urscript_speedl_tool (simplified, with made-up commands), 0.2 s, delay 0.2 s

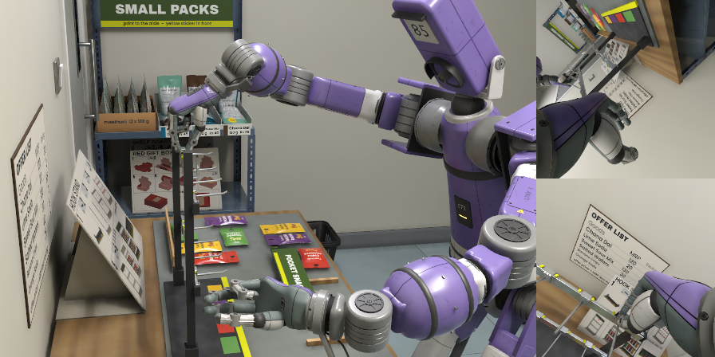R -174 390 1396, -13 99 -2, -97 -14 -19, 0, tips 15 36 125, 16 56 126, 7 45 63, -10 43 55. L -65 505 900, -93 -11 -35, 36 -11 -93, 40, tips 15 -19 125, 24 -74 125, 7 -74 125, -10 -40 66. Base. Camera 757, 1 31 95, 100 -2 0

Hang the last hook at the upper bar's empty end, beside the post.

right: speedl(in_tool([-0.001, 0.000, 0.027, 0.07, 0.01, 0.00]), a=5)
right: rq_move(255)
right: set_thumb([0.000, 0.000, 0.000])
right: set_index([0.000, 0.000, 0.000])
right: set_middle([0.000, 0.000, 0.000])
right: set_ring([0.000, 0.000, 0.000])
left: speedl(in_tool([0.000, 0.000, 0.000, 0.00, 0.00, 0.00]), a=5)
left: rq_move(148)
left: set_thumb([0.000, 0.000, 0.000])
left: set_index([0.000, 0.000, 0.000])
left: set_middle([0.000, 0.000, 0.000])
left: set_ring([0.000, 0.000, 0.000])
set_base([0.000, 0.000, 0.00])
